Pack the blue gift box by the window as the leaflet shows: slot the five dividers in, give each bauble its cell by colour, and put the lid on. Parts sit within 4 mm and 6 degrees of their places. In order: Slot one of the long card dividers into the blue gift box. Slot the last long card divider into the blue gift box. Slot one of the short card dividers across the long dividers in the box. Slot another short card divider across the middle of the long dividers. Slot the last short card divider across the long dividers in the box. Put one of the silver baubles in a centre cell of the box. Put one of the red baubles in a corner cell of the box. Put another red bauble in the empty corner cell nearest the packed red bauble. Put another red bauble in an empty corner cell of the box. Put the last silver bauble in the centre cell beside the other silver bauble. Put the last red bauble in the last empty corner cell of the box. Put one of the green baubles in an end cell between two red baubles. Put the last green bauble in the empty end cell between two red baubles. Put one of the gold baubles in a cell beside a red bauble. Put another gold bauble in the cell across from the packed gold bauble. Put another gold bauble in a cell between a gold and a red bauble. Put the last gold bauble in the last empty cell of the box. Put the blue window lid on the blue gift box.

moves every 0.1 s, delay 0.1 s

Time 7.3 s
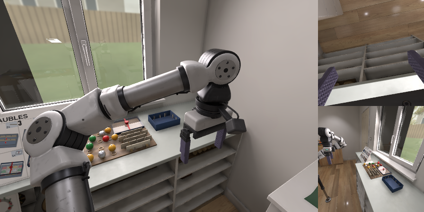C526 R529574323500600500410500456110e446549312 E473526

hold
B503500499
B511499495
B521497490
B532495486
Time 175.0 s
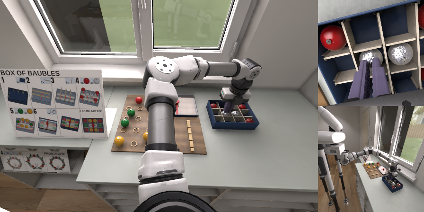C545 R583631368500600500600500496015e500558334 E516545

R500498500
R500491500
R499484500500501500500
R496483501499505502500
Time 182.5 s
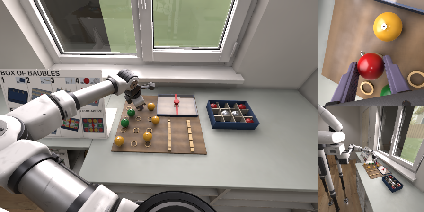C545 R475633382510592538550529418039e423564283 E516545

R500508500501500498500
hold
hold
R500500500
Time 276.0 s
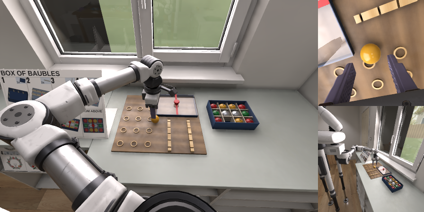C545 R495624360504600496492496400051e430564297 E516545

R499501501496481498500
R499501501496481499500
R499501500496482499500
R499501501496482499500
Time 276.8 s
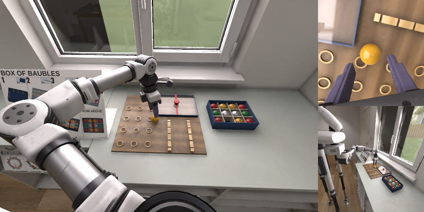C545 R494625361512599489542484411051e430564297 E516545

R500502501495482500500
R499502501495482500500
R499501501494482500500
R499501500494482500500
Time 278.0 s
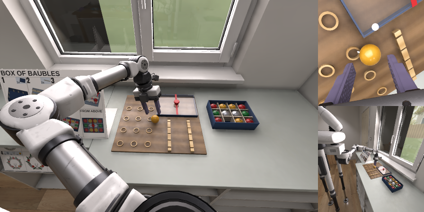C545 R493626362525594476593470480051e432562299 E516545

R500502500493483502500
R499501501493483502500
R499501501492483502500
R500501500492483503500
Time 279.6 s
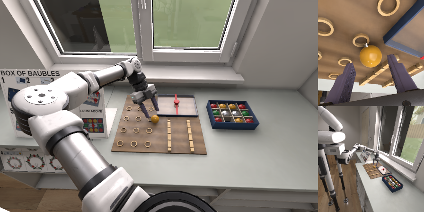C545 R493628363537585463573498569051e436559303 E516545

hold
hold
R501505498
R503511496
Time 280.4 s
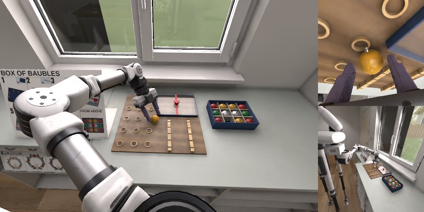C545 R495634360538585462571499570051e436561303 E516545

R502504498
hold
hold
R500500500500500501497
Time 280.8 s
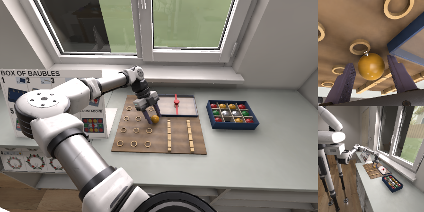C545 R496636360538585463571499570051e436562303 E516545

R500500500500500501496
R500500500500500500500
hold
hold
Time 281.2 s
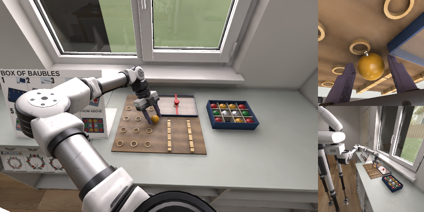C545 R496636360537585463571500570047e436561303 E516545

R500500500500500500497
hold
R500500500500500500497
hold
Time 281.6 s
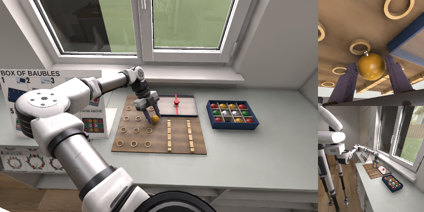C545 R496636360537585463571500570041e436562303 E516545

R500500500500500500497
hold
R500500500500500500497
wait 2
R500495500502501500500
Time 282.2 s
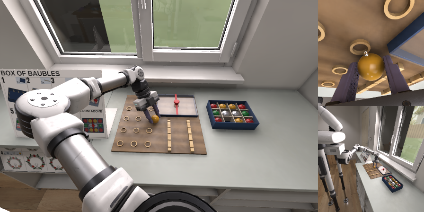C545 R496636360537585463571500570039e436562303 E516545

R500491500505502500500
R500491500509504499500
R499494501513506499500
R499496502515507500500
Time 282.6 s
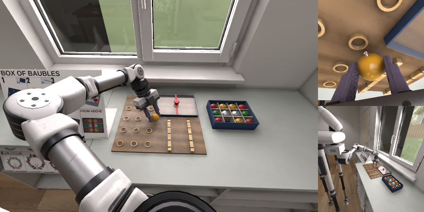C545 R495633360536589472575490565039e433558299 E516545

R499498501516507500500
R498499501516508500500
R497499502516508501500
R497499503516507501500
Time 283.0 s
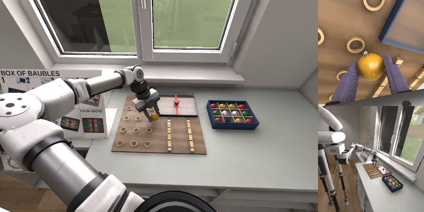C545 R495632360533594490582477552039e429555291 E516545

R497499503515507501500
R496500502515508502500
R496500502516508503500
R496500502516508503500
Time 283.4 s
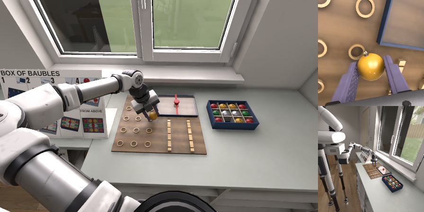C545 R493632361530595508588469536039e426554284 E516545

R496500503515508504500
R496500503515508504500e494500485
R496500503515508504500e491508484
R497499503515507505500e491507484
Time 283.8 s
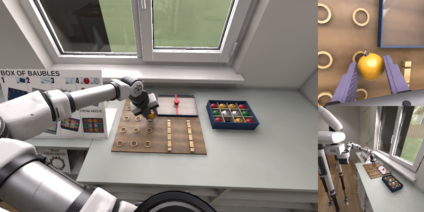C545 R491632363527593526593468517039e423554277 E516545

R497499503516507506500
R497500502515507506500
R497500502515507506500
R497500502515507507500
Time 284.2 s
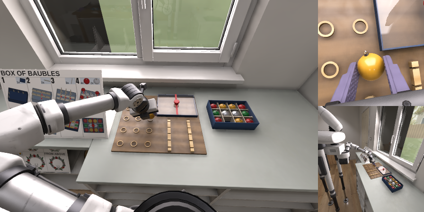C545 R490632364523586545597474500039e421554272 E516545

R498501501514507507500
R499502501513506506500
R499503501512505506500
R499504501510504505500
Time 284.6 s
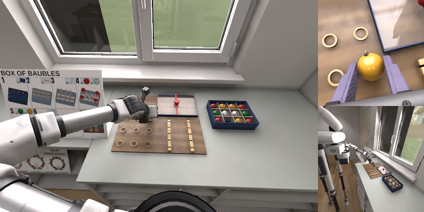C545 R489633364519578559598485487039e419557268 E516545

R500505501507503504500
R500506500504502503500
R500507500502501501500
hold
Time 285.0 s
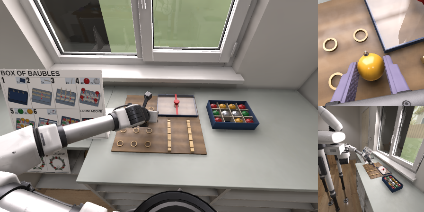C545 R489635364519574564598491483039e417563267 E516545

hold
hold
R500500500500500500512
hold
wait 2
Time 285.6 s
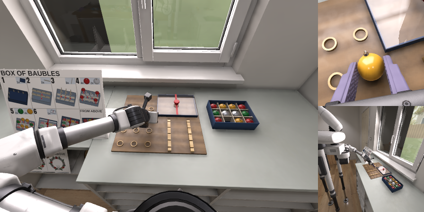C545 R489636364519574564598490483048e417563266 E516545

R500499499
R498494494
R497488490500500500497e501484488
R497486488499500501500
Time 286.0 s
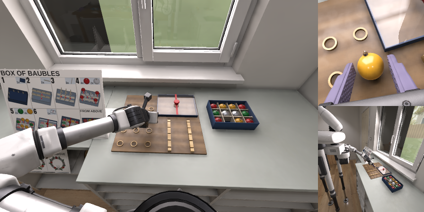C545 R489634362519574564598490483051e417560263 E516545

R497487489496500501500
R498491494492500501497e507478500
R498494500488500501500e507486510
R500496503484501502497e504498518
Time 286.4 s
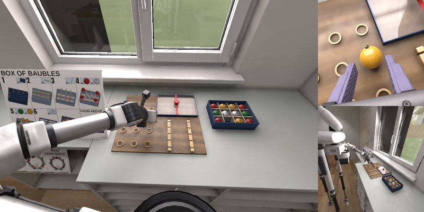C545 R488629359517580558598491484045e420551263 E516545

R500496504482501502500e502510523
R501497503481501502497e503513527
R500497503481501502500
R500497504481501502497
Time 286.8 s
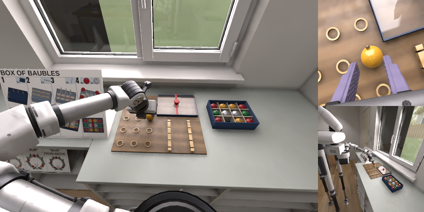C545 R488627360516591538598489485039e421555271 E516545

R500497505481501502500
R501497505481501502497
R501497505481501502500
R501498506481501503497
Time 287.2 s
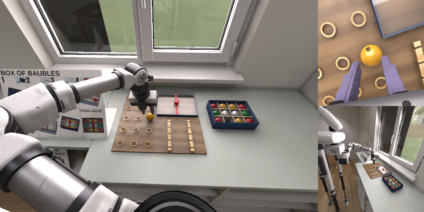C545 R488626362513599511598488486033e426553285 E516545

R500499506482501503500
R500499506482501502497
R500499506481500502500
R501500507481500503497
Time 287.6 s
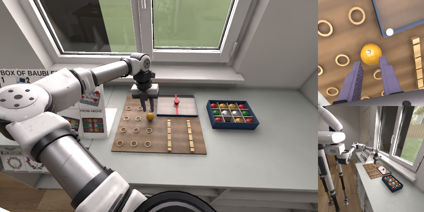C545 R488625365510597479599487488027e437555303 E516545

R501501507482501503500
R500501507482501502497e528509530
R500501506482501502500
R501501505485501502500
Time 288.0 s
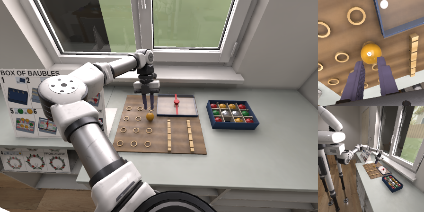C545 R488625368506588453599488491021e449560316 E516545

R501502504488501502500e523509519
R500502503492501501500e519501513
R500501502495500501500
R500500501
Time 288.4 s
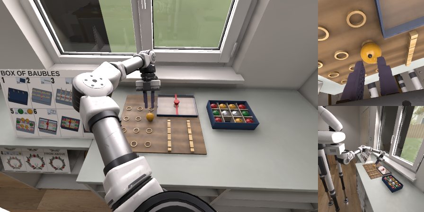C545 R489625370504579439599488491021e457562322 E516545

hold
hold
R500504498498500499494
R500507496496499498500
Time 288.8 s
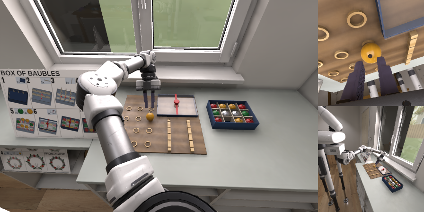C545 R489626370504578438599488492021e458563323 E516545

R500509495496499498500
R500509494497499499500
R500508494
R501507495
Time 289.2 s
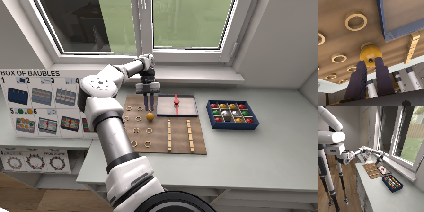C545 R489629368507575434599486494015e457566323 E516545

R501504497
R500501499
hold
R500500500500500499492
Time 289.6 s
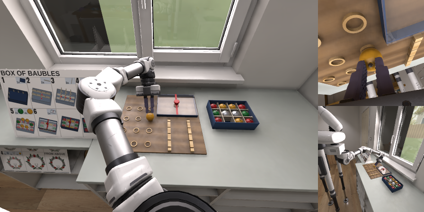C545 R489631367507575434599486494015e456566322 E516545

hold
hold
hold
R500501499
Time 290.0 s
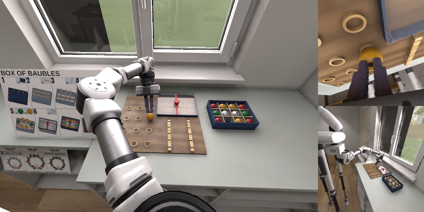C545 R489631367507575434599485494005e456566322 E516545

hold
hold
hold
R500491499
